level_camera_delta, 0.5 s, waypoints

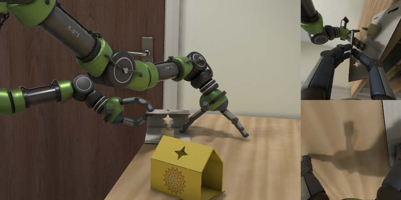R 211 463 1548, 4 100 -1, -93 4 36, 126, tips 0 -102 128, 12 103 128, -12 103 128. L 0 394 1579, 99 -2 -16, 0 99 -14, 0, tips 0 8 144, 12 -6 146, -12 -6 146. Base. Camera 465, 0 22 98, 100 -2 0

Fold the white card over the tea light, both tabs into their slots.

R499508498498501496500t500499499i500500500m500495503 L500502498503500500500t500474483i500522488m500521489 B500500500
